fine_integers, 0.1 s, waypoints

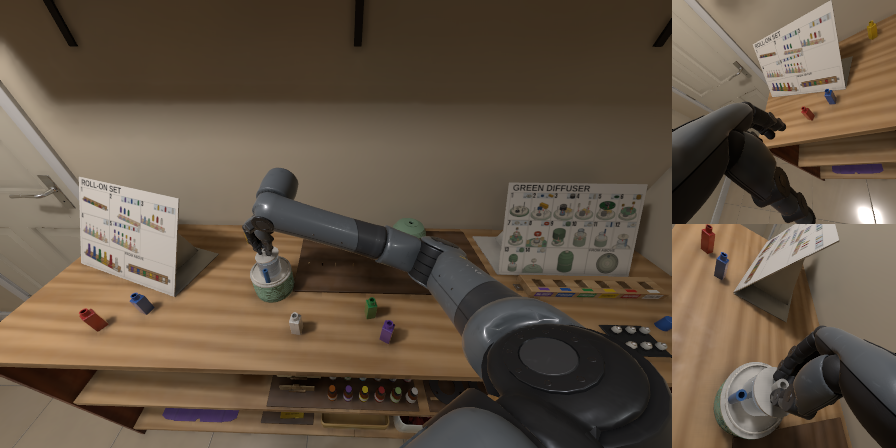R 617 -73 162, -11 -6 -99, 86 49 -13, 9, tips 17 34 124, 25 59 125, 6 58 124, -14 43 56. L 426 428 292, 0 1 -100, -100 0 0, 96, tips 17 13 122, 29 -106 123, 6 -107 125, -18 -107 121. Base. Head -27 38. Camera 126 -40 611, 70 -36 -62, -46 -89 0
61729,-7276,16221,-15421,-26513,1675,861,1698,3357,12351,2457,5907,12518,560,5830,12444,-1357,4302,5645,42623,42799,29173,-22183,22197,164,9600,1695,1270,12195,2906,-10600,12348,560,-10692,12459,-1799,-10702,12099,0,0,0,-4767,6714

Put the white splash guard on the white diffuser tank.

61948,-7167,15890,-15508,-26670,1275,0,1798,4657,11951,2356,5003,12222,560,5282,12219,-1349,4311,5647,42646,42845,29126,-22212,22224,0,9600,1695,1270,12195,2906,-10600,12348,560,-10692,12459,-1799,-10702,12099,3,0,-1,-4717,6723
